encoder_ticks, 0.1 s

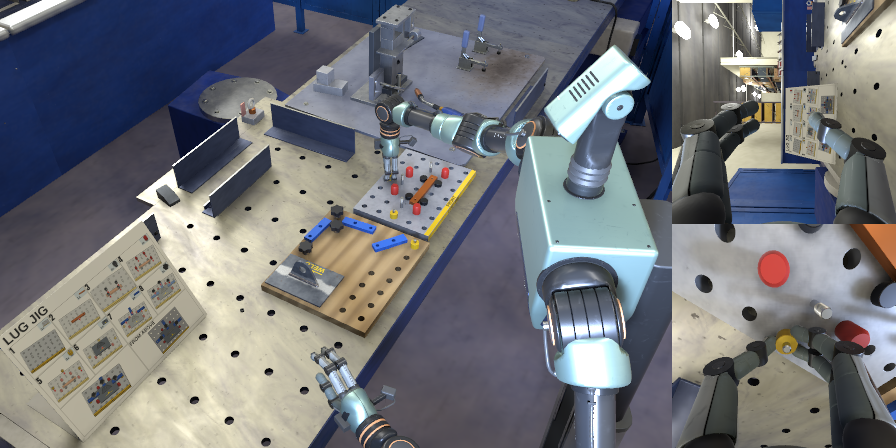R joints 28 53 38 47 -83 -144, 415 -704 29, 0 2 -100, -25 97 2, 14, tips 0 -15 145, 12 15 146, -12 16 146. L joints -15 42 116 125 -32 -85, 501 199 256, 65 -76 2, 5 2 -100, 55, tips 0 37 145, 12 -35 146, -12 -35 146. Torso joints 927. Base. Camera 364 915 1283, 10 -73 -67, -99 -11 -3
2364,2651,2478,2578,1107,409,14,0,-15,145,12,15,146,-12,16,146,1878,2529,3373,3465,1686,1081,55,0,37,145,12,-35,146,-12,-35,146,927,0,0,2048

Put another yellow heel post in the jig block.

2369,2648,2467,2574,1113,403,0,0,1,137,12,1,140,-12,2,140,1878,2530,3375,3460,1687,1085,56,0,37,145,12,-36,146,-12,-36,146,927,0,0,2048
